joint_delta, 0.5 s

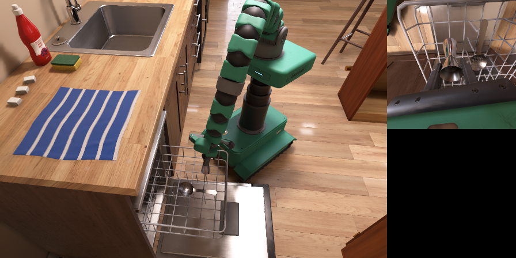R joints -15 22 -9 22 -5 7 71, 575 189 552, 14 -10 -99, 57 82 0, 40. Torso joints 191. Camera 1003 668 1477, -40 -53 -75, -79 62 -1

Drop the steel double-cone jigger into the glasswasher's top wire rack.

R515509487496497496514528
